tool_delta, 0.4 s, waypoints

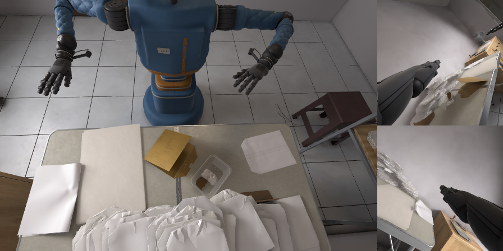R -487 686 478, -1 77 -64, -2 -64 -77, 28, tips 58 103 74, 33 143 96, 6 153 101, -22 144 97. L 266 636 483, -40 77 -50, 48 64 60, 28, tips 57 -103 74, 33 -142 96, 6 -153 101, -22 -144 97. Camera 1587, 6 90 43, 100 -6 0

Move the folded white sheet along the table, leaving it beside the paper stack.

done
